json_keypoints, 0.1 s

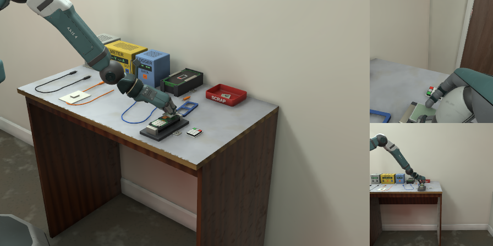R 645 420 860, 7 61 -79, 99 -11 1, 9, tips 15 28 124, 16 60 125, 7 44 67. Base. Camera 1404 -717 1538, -46 75 -47, 85 53 0
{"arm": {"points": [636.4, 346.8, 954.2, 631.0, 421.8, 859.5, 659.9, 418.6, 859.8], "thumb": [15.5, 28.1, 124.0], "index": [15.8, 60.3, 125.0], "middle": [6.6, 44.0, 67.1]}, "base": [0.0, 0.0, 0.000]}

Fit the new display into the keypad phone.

{"arm": {"points": [632.1, 343.1, 945.2, 635.4, 420.1, 852.8, 655.3, 418.0, 853.8], "thumb": [15.6, 32.4, 123.1], "index": [16.0, 56.5, 123.9], "middle": [6.6, 43.9, 67.5]}}
